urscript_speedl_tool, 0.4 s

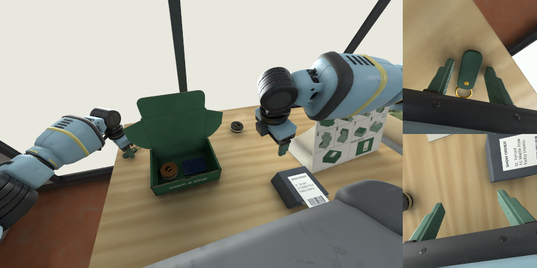R 235 335 293, 36 93 11, 27 1 -96, 86. L -345 515 381, 0 100 0, -76 0 64, 50. Base. Head -15 46. Camera 527, 0 72 70, 100 0 0

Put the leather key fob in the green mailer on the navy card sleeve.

speedl(in_tool([0.000, 0.000, 0.000, 0.00, 0.00, 0.00]), a=5) # right
rq_move(56) # right
speedl(in_tool([-0.002, 0.002, -0.003, 0.00, 0.00, 0.00]), a=5) # left
rq_move(167) # left
set_base([0.000, 0.000, 0.000])
set_head([0.00, 0.00])
